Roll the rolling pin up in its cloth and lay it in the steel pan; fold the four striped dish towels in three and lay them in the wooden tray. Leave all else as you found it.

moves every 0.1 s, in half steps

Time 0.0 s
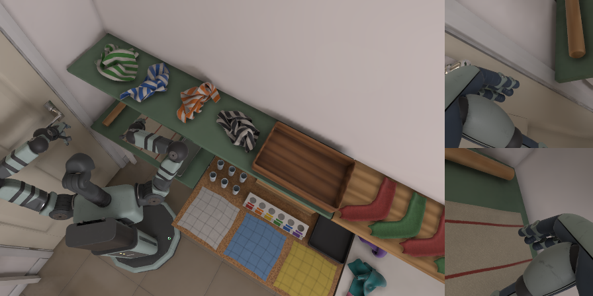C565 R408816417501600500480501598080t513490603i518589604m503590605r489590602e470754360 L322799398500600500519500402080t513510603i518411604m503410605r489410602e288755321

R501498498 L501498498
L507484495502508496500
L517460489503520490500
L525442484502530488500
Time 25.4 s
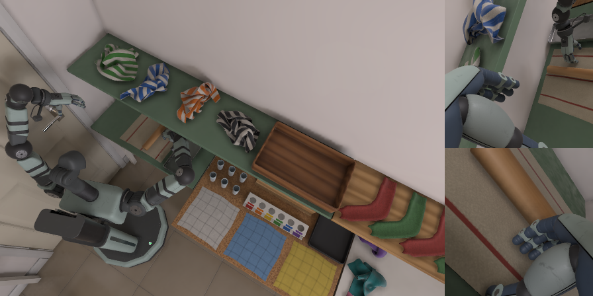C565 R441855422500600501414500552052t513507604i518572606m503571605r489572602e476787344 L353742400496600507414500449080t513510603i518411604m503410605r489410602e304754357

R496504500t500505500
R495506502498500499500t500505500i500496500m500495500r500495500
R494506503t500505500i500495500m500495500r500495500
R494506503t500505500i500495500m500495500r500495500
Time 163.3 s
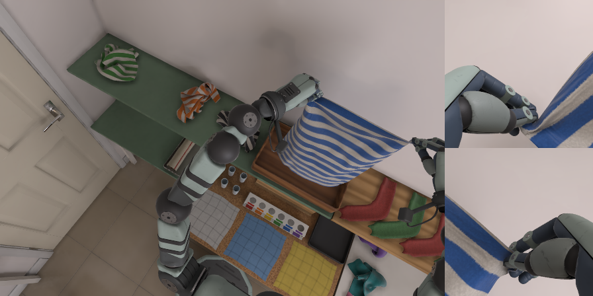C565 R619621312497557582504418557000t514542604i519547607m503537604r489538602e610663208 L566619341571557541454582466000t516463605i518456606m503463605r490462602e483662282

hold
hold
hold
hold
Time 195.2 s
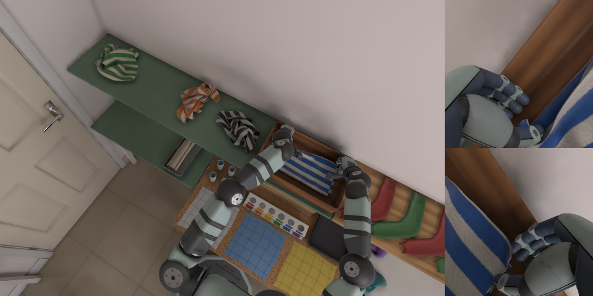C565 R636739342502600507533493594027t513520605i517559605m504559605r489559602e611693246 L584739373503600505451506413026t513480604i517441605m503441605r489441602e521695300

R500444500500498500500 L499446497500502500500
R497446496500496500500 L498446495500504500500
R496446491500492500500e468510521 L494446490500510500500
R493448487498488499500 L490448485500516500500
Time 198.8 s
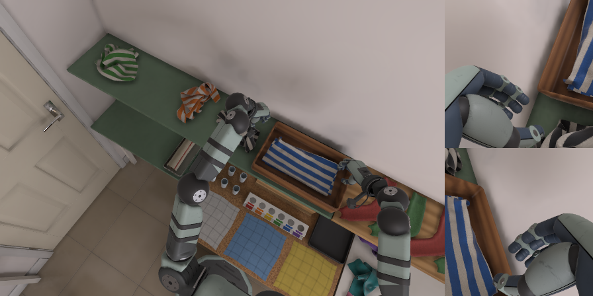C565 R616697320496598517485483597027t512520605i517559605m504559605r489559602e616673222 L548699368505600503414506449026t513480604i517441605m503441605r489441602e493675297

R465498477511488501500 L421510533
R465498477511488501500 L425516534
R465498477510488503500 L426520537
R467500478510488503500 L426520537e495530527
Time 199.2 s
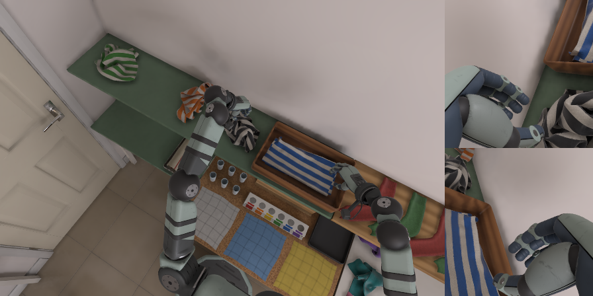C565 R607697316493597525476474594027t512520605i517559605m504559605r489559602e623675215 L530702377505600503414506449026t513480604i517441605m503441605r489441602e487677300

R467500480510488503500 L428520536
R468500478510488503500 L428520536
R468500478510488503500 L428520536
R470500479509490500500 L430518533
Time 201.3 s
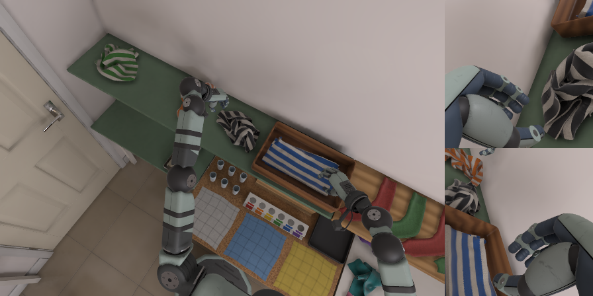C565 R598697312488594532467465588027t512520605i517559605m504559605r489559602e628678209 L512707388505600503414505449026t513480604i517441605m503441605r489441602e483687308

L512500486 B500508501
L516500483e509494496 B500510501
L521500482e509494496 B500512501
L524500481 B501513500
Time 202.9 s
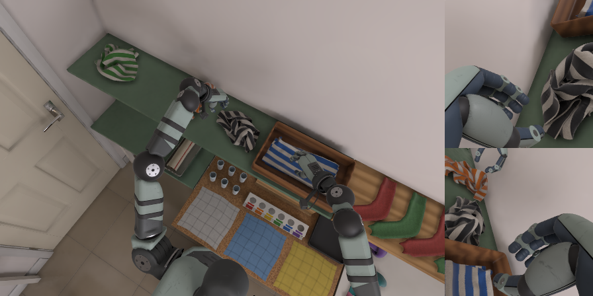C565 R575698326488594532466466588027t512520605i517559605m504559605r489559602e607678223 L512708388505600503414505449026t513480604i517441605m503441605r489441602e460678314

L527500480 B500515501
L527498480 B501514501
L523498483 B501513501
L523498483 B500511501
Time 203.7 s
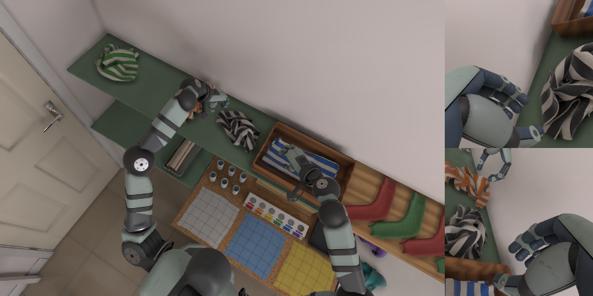C565 R567697331487594532466466588027t512520605i517559605m504559605r489559602e598678228 L512707387505600503414505449026t513480604i517441605m503441605r489441602e452676317

L506500492 B500505501
L506500494
B500502500
hold
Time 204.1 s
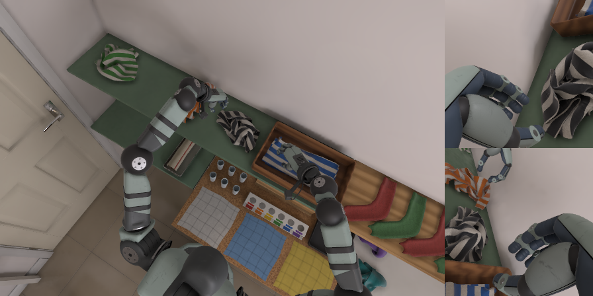C565 R565697332487594532466466587027t512520605i517559605m504559605r489559602e597678229 L511708388505600503414505449026t513480604i517441605m503441605r489441602e451676318

hold
hold
L494530515502506496500
L489564533505512491500
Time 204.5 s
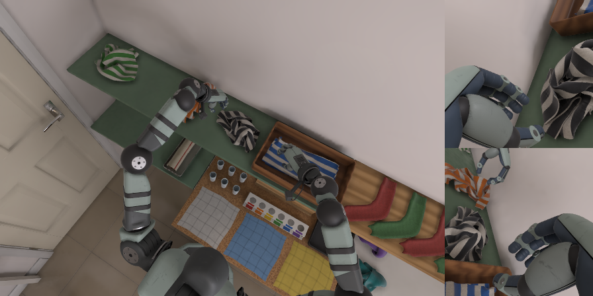C565 R566697332487594532466465587027t512520605i517559605m504559605r489559602e597678229 L511709389505600503413506450026t513480604i517441605m503441605r489441602e450677319

L486582543506516489500
L487578545506516489500
L488576543505516491500
L489570537505514491500
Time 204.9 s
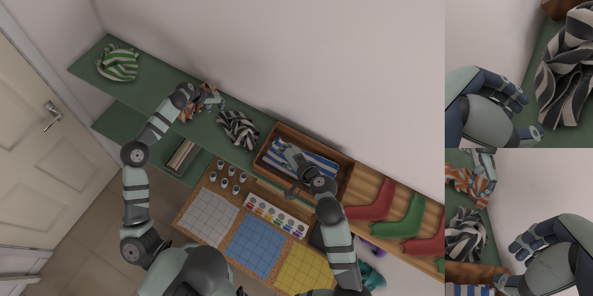C565 R565698333487594532466466587027t512520605i517559605m504559605r489559602e597678229 L509729400514599506409515462026t513480604i517441605m503441605r489441602e445688327

L494544520504510493500
L498514504
hold
hold
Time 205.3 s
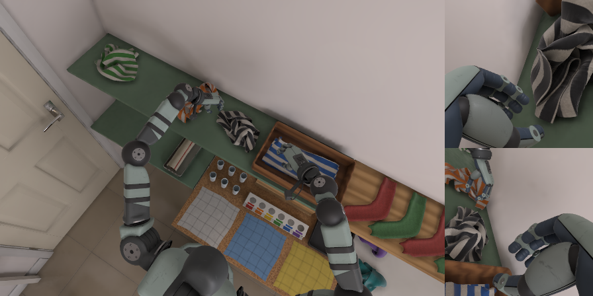C565 R565697332487594532466466587027t512520605i517559605m504559605r489559602e597678229 L509732402516598506408518466026t513480604i517441605m503441605r489441602e445693329

hold
hold
L501500498
L503500499
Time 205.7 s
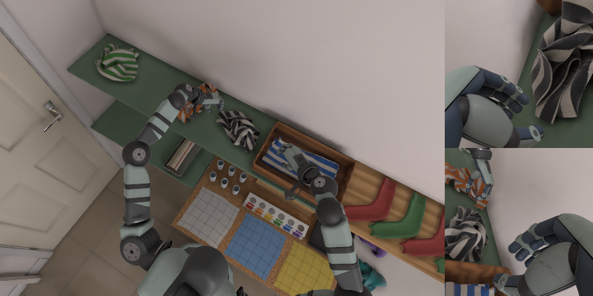C565 R566697332487594532466466587027t512520605i517559605m504559605r489559602e597678229 L509732402516598506408518465026t513480604i517441605m503441605r489441602e445693329

hold
L500498496
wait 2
L504510497499496502500t500498500i500502500m500503500r500503500
L509524500499494502500t500497500i500501500m500501500
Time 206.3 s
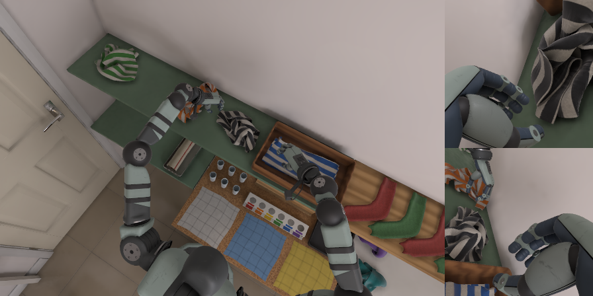C565 R565697332487594532466466587027t512520605i517559605m504559605r489559602e597678229 L509733403516599506408517464026t513480604i517441605m503442605r489441602e446693329

L511532501498494504500t501487497i500506499m500504499r500502500
L511530501498494504500t500499500i500502500m500501500
L511528501499494502500t500495499i500503500m500503500
L509528500501494503500t501488496i500507498m500505498
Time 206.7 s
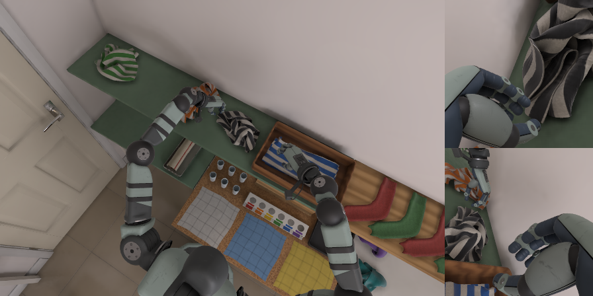C565 R566697332487594532466466587027t512520605i517559605m504559605r489559602e597678229 L511739403514599506409515461016t513473603i517445605m503444605r489443602e447696330

L504516500t500504501i500499500m500499500
Li500497501m500498501
hold
L498498495
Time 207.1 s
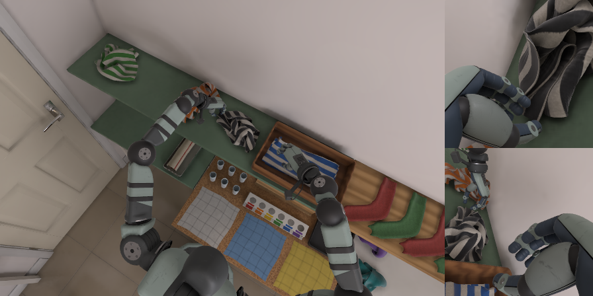C565 R566697332487594532466466587027t512520605i517559605m504559605r489559602e597678229 L512742404513599506410514459019t513476604i517444605m503444605r489443602e448696331

hold
hold
hold
L499504497
L502508496
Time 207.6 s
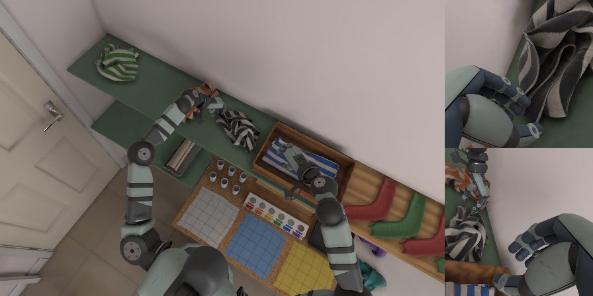C565 R566697332487594532466466587027t512520605i517559605m504559605r489559602e597678229 L512742404513599506410514459021t513477604i517444605m503444606r489443602e448697331

L502510496
L500508496
L499510497
L499510497
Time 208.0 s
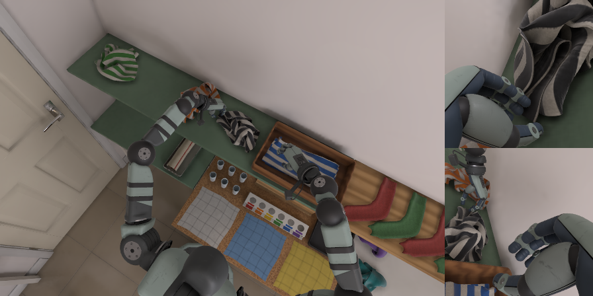C565 R566697332487594532466466587027t512520605i517559605m504559605r489559602e597678229 L513745404513599506410514459021t513477604i517444605m503444606r489443602e447698331

L501510498
L502508496
L502508496
L500498496
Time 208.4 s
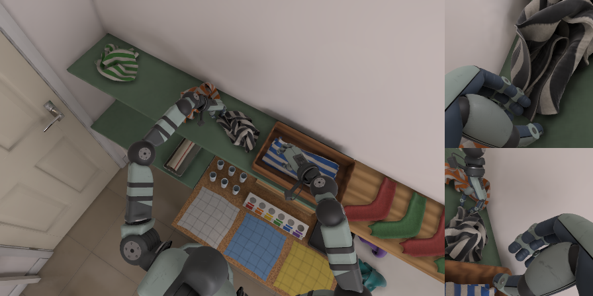C565 R565697332487594532466466587027t512520605i517559605m504559605r489559602e597678229 L513746404513599506410514459021t512478604i517444605m503444606r489443602e447698332

hold
hold
hold
hold
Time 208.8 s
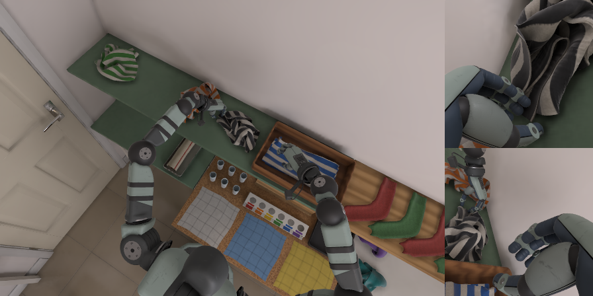C565 R566698332487594532466466587027t512520605i517559605m504559605r489559602e597678229 L513746404512599506410514459021t513478604i517444605m503444606r489443602e448698331

hold
Lt500497500i500503500m500504500r500503500
Lt500495500i500505500m500506500r500505500
Li500505500m500506500r500505500
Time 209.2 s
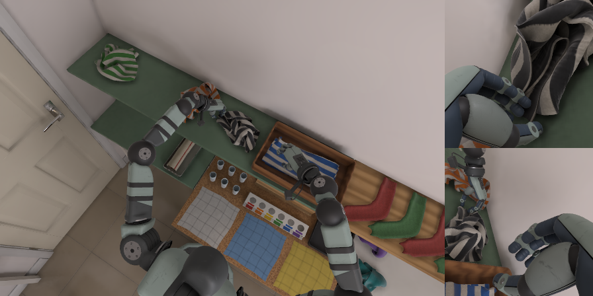C565 R566697332487594532466466587027t512520605i517559605m504559605r489559602e597678229 L513746404513599506410514459016t513475604i517446605m503447606r489446602e448698331

Lt500496500i500506500m500506500r500505500
Lt500496500i500506500m500506500r500505500
Lt500496500i500506500m500506500r500505500
Lt500496500i500506500m500506499r500505500
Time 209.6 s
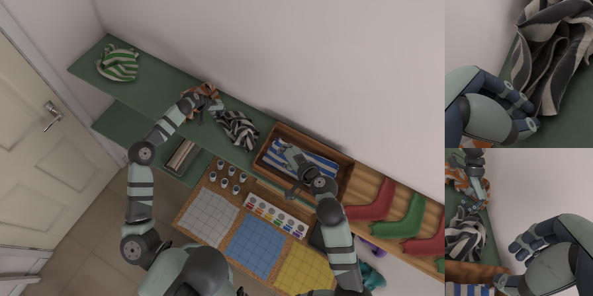C565 R566697332487594532466466587027t512520605i517559605m504559605r489559602e597678229 L513746404513599506410514459004t513470604i517453606m503454606r489452602e448698331

Lt500496500i500506499m500506499r500505500
L499502497t500496500i500507498m500506499r500505500
Lt500496500m500504500r500505500
L500504496t500495500i500504499r500505500
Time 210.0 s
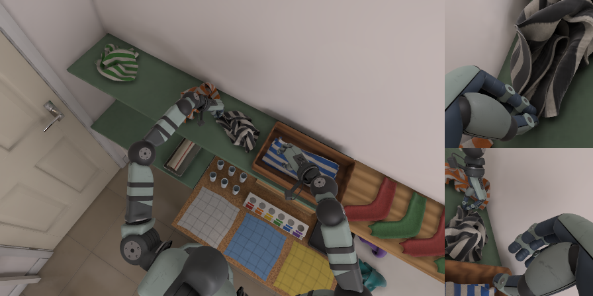C565 R566697332487594532466466587027t512520605i517559605m504559605r489559602e597678229 L513746404513599506410514459000t513467605i518459605m503461605r489458602e448698332

L500504496t500494500
Lt500493500
L499506497t501491498m500503499
Lt502481492i499510496m501506497
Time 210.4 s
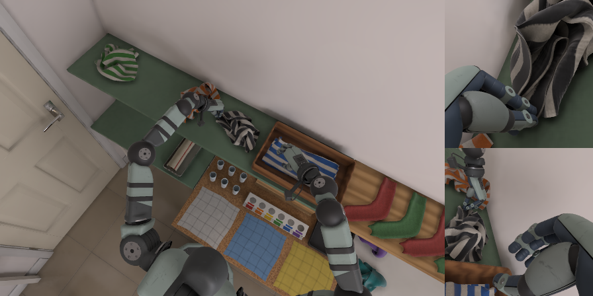C565 R565697332487594532466465587027t512520605i517559605m504559605r489559602e597678229 L513746404513599506410514459000t512466606i518458605m503461606r489461602e448698332

Lt504469485i497518491m501509495
Lt505466482i496520489m501510494
hold
Li496518490
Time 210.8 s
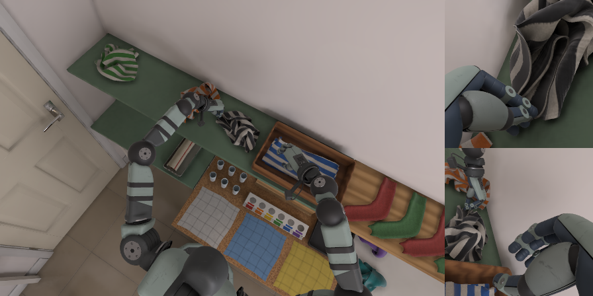C565 R566698332487594532466466587027t512520605i517559605m504559605r489559602e597678229 L513747404513599506410514459000t512459604i519461605m504461606r489461602e448698332

hold
hold
L497490496
L498476495
L501464494
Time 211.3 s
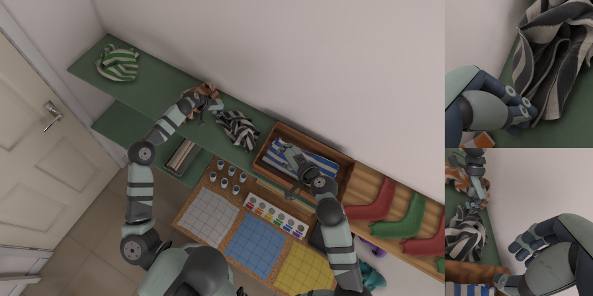C565 R566698332487594532466466587027t512520605i517559605m504559605r489559602e597678229 L513745404513599506410514459000t512458604i519460605m504461606r489461602e448697331

L502464492501500498500
L502464488502502496500
L501466485503502495500
L500466487503502495500t501505501i499498501m499497500r500497500
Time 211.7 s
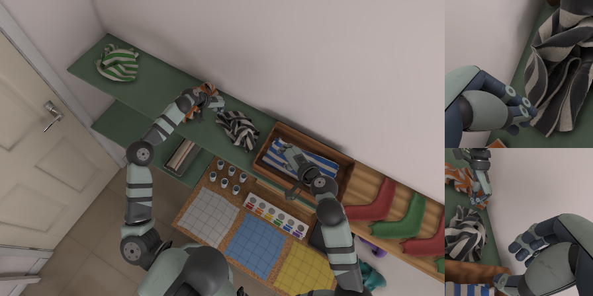C565 R566697332487594532466466587027t512520605i517559605m504559605r489559602e597678229 L514738403514599507410516460000t512458604i519460605m504461606r489461602e447694330

L502468488501502494500
L504466488501504494500r500497500
L502470488502504496500t501501499i500502499
L501480489t501500499
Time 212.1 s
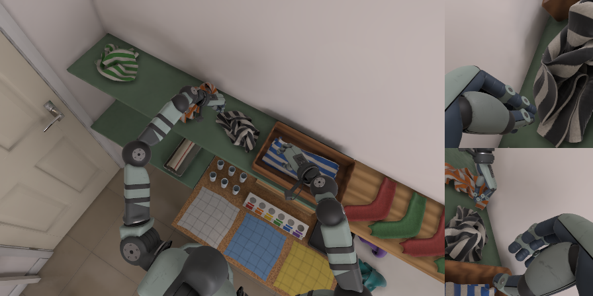C565 R565697332487594532466466587027t512520605i517559605m504559605r489559602e597678229 L514731401519598508410520462000t511462604i518457606m503459605r489458602e445692329

L501492494501500498500t500501500
L499498497t500499499
hold
hold
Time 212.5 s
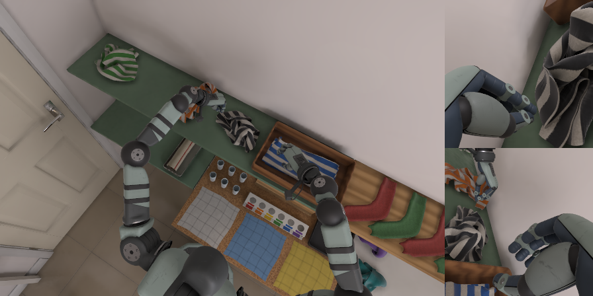C565 R566697332487594532466466587027t512520605i517559605m504559605r489559602e597678229 L514730400519598508410521462000t511461603i519457605m503459605r489458602e445692328

hold
R482506517504502502500t500504500i500497500m500496500r500497500 L487490495501504498500t500502500i501500500m499498500r500498500
R464514537506504501500t500505500i500496500m500495500r500495500 L476480494501508498500t500512501i501491502m499489501r500491501
R454520548508504502500t500505500i500496500m500495500 L469476495502508496500t500522501i501482502m498482501r500482501
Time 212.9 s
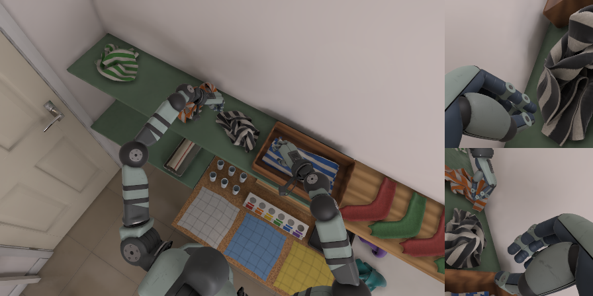C565 R561699338487593535467463587020t513523605i517556605m504555605r489556602e596678233 L512727400521598508409522465001t511467603i520453607m502453606r489453603e443691328

R454518548508504502500t500503500i500499500m500499500 L468478496502508496500t500524501i499479500m500480501r500480500
R456520549507504504500t501512496i500494498m500496498 L469476495502510496500t500516500i499485499m501486499r500487499
R458518548508504502500t500501500i501500500m500499500 L472476492500510496500r500493499
R459518546508504502500t501506498i500497499m500497499 L473476490500510496500t501502500i499498499
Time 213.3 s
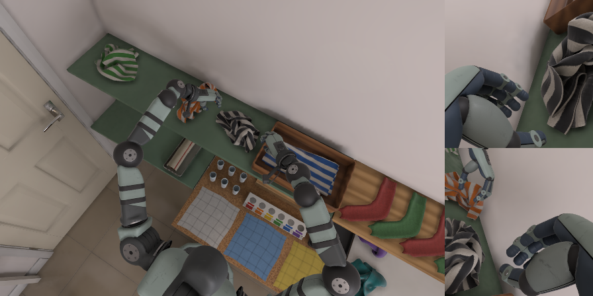C565 R553703347487591539470459586009t513530603i518552604m504552604r489554602e592679242 L506723400524597507408525471037t511486604i519435606m503436605r489437602e440690327

R459518546508504502500t501510497i500494499m500497499 L473480488502510496500
R464520546507504504500t500496501i500500501m500501500 L471484482502510496500
R466526550 L472488476500512496500t501499501i499501500m501500500
R471530550504502500500i500504501m500503501e472526556 L473488474500512496500
